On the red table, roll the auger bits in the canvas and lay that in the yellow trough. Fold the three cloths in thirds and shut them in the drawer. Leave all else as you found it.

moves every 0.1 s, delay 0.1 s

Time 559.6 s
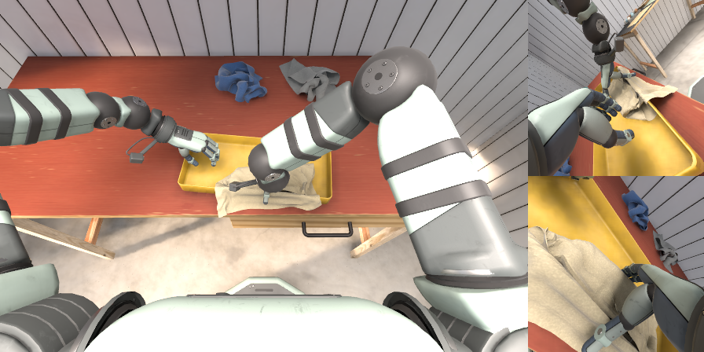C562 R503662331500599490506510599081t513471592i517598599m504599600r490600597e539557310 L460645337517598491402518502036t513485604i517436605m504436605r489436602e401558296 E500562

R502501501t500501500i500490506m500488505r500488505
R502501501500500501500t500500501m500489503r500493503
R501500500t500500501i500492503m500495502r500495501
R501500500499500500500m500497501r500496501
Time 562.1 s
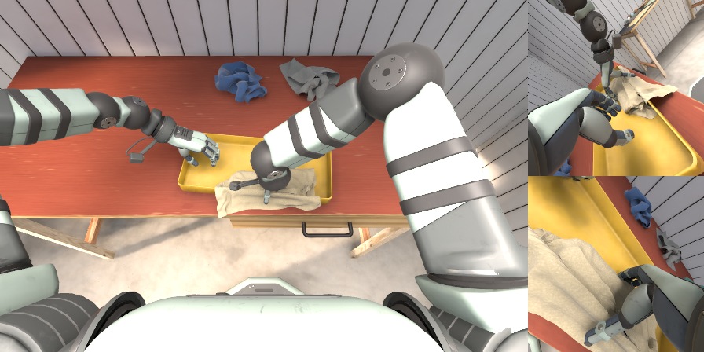C562 R503661329499599485506515599081t513480598i517591603m504591603r490590600e541556309 L460645336517598490402518502036t513485604i517436605m504436605r489436602e401558295 E500562

R501495502m500510496r500511496
R500493502
R500495501
hold
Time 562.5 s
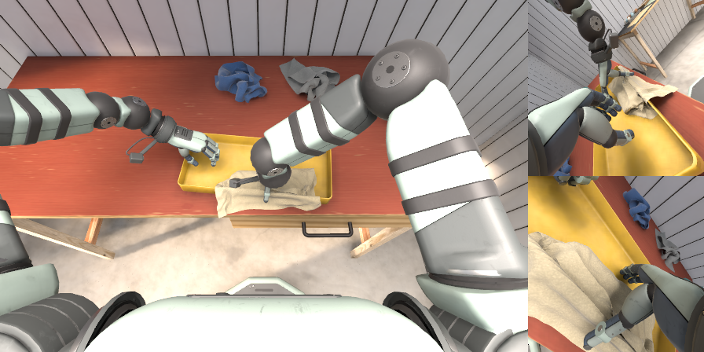C562 R503659330499599485506515599081t513479597i517600597m504600599r490601596e541554309 L460645336517598490402518502036t513485604i517436605m504436605r489436602e401558295 E500562

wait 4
R502499499
hold
hold
hold
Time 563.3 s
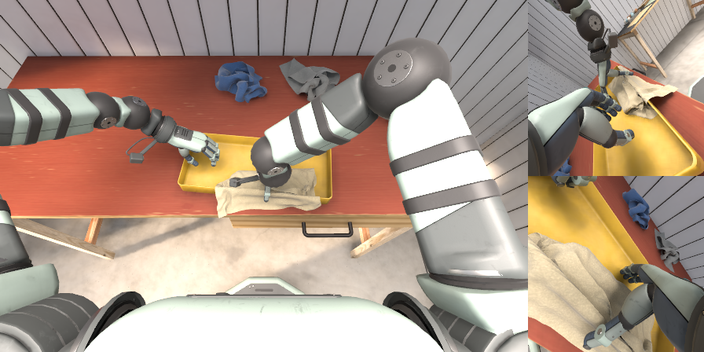C562 R504659330499599485506515599081t513479597i517600597m504600599r490601596e542554309 L460645336517598490402518502036t513485604i517436605m504436605r489436602e401558295 E500562

R501489499 L502499497
R501478499500499500500 L502500495501500500500
R504470497502495500500 L503500492502500500500
R508469495504490500500 L504499491503500500500
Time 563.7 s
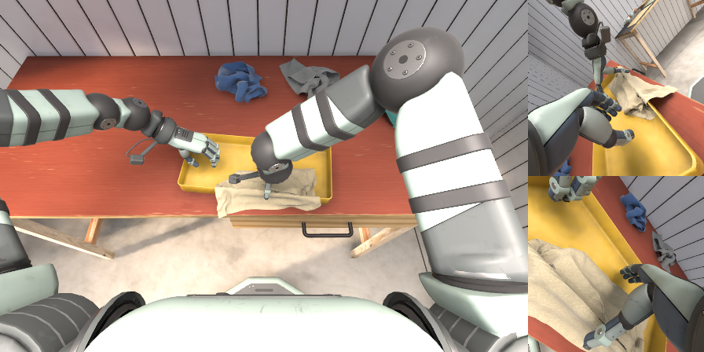C562 R504652330499599486503514599081t513479597i517600597m504600599r490601596e544548307 L460645335518598492402518502036t513485604i517436605m504436605r489436602e401557294 E500562

R510475495505486501500 L504499491503500500500
R511484495505484501500 L504500491502500500500
R512491495505484501500 L504500491502500499500
R512493494506483501500 L504500491502500499500
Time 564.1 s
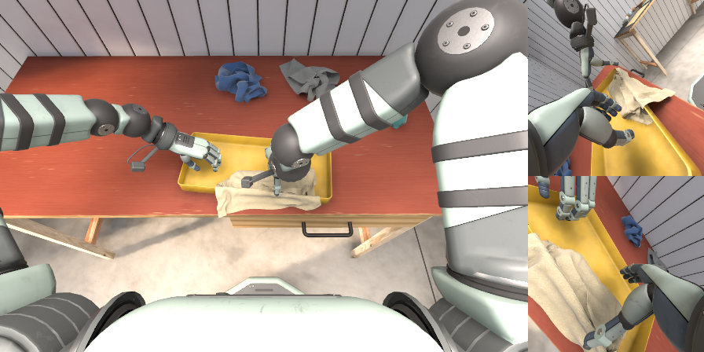C562 R508644329501600493481507598081t513479597i517600597m504600599r490601596e553541305 L462645332518598495402518503036t513485604i517436605m504436605r489436602e399557293 E500562

R512494494506483501500e532500498 L503499491502500500500
R512495494506483500500e535502498 L503499491503500500500
R513496494505483500500 L504500490503500500500
R513496494505483501500 L504500490502500500500
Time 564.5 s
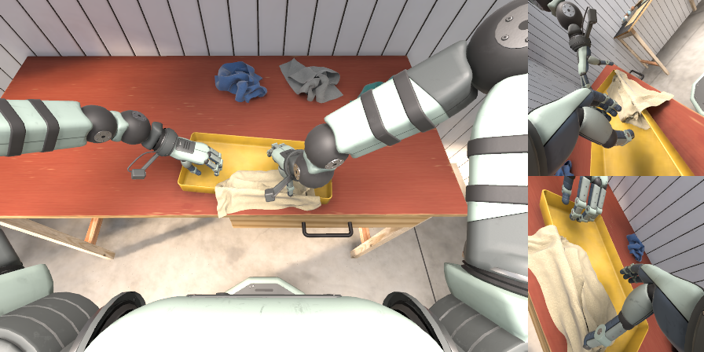C562 R512643327501600501458499591081t513479597i517600597m504600599r490601596e566541304 L463646329519598499402519504036t513485604i517436605m504436605r489436602e397556291 E500562

R512497494505483501500 L504500491502500500500
R512497494505483501500 L504500491502500499500
R512498493505483501500 L503500491503500499500
R512498493506483501500 L503500491
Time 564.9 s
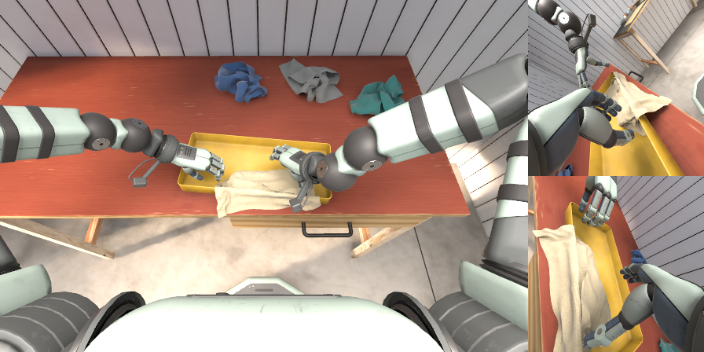C562 R517641325498600508437492578081t513479597i517600597m504600599r490601596e582544300 L464646325519598502402519504036t513485604i517436605m504436605r489436602e395556289 E500562

R512499493506482500500 L504499491502500500500
R513500493505482500500 L504500491502500500500
R513501493505483501500 L503500491503500500500
R512501492505482501500 L503500491503500500500
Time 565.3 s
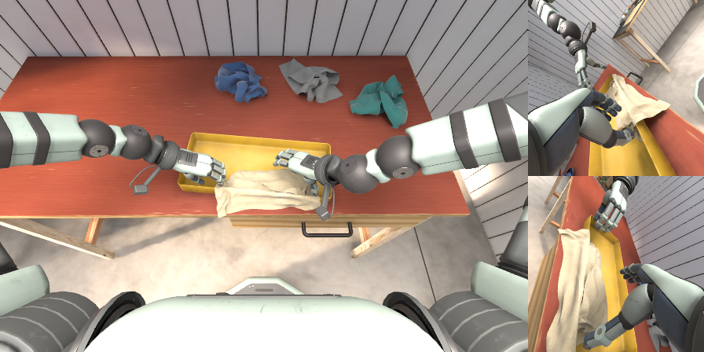C562 R521642322494599515420486559081t513479597i517600597m504600599r490601596e596549294 L465646322519598505402519505036t513485604i517436605m504436605r489436602e394556288 E500562

R512502491505482501500 L503500491503500499500
R512503491504483501500 L503500491
R512504491504483501500e517509487 L503500491502500500500
R511503492504482500500e514507488 L503499491503500500500
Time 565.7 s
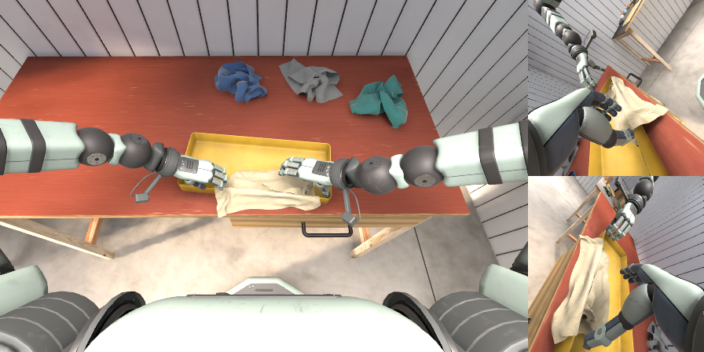C562 R526643319488597519409482537081t513479597i517600597m504600599r490601596e605553288 L467646319520598508402520506036t513485604i517436605m504436605r489436602e393556287 E500562

R512504491504482500500e512507489 L503500491
R512504491504483500500e508503492 L503500490502500499500
R511503492504484501500 L503500491502500500500
R510503493503486501500 L502500492502500500500
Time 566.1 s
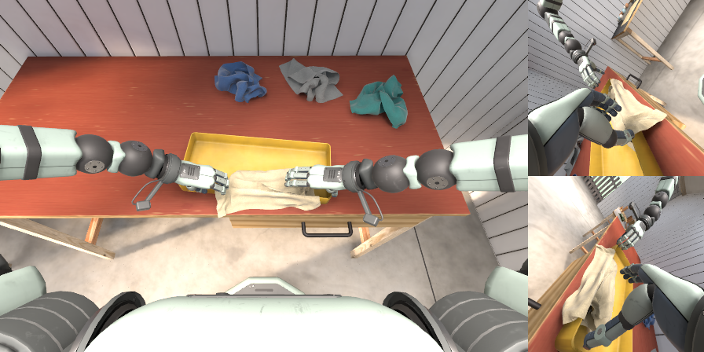C562 R530644316482596521403480511081t513479597i517600597m504600599r490601596e609554284 L468646316521597512402520506036t513485604i517436605m504436605r489436602e391556286 E500562

R507502494503489500500 L501500494
R505502496502492500500 L501500495501500500500
R503501497
R501500498500499500500
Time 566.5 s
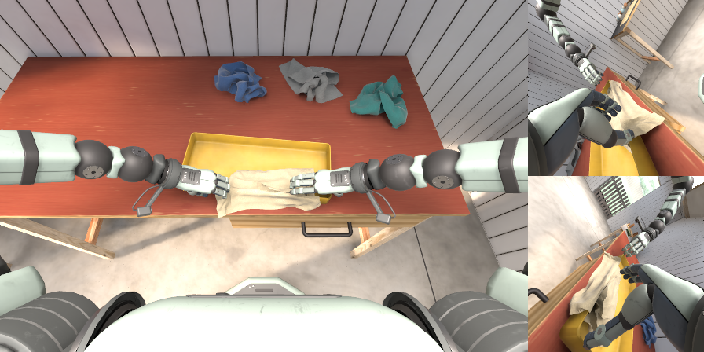C562 R532645314479595521402479499081t513479597i517600597m504600599r490601596e610555283 L468647314520597513402520506036t513485604i517436605m504436605r489436602e391556285 E500562

hold
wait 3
R499499499
L499500499
R499500499
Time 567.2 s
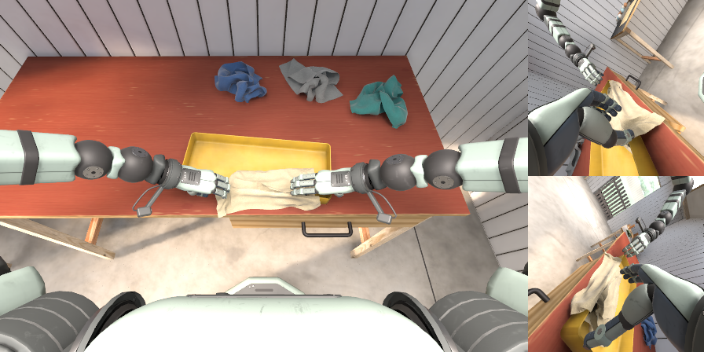C562 R532645314479596521402479499081t513479597i517600597m504600599r490601596e609554283 L468647314520597513402520506036t513485604i517436605m504436605r489436602e391556285 E500562

hold
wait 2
Rt500501501i500498502
Rt501504503i500495504m500497502r500498501
Rt500508505i500491506m500493504r500495503
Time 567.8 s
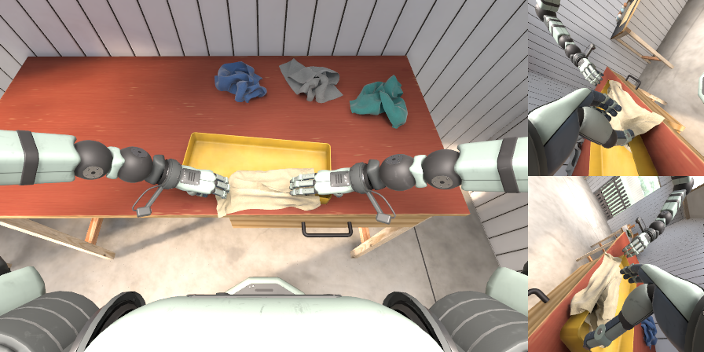C562 R532645314479596521402479499081t513479597i517600598m504600599r490601596e609554283 L468647314520597513402520506036t513485604i517436605m504436605r489436602e391556285 E500562

Rt500509505i500490505m500490505r500491505
Rt500507504m500492505r500492505
Rm500495503r500494503
Rt500502501r500497502
